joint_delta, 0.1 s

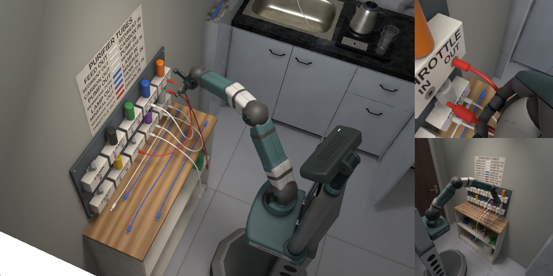R joints 29 35 72 47 72, 673 -297 1081, 44 41 -80, 5 -90 -44, 0, tips 18 38 107, 19 52 108, 7 45 62. Torso joints 625. Base. Camera 115 889 2517, 18 -57 -80, -92 -38 6

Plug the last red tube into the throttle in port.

R493524461510501500t502519488i504483487m500499501 B500500500
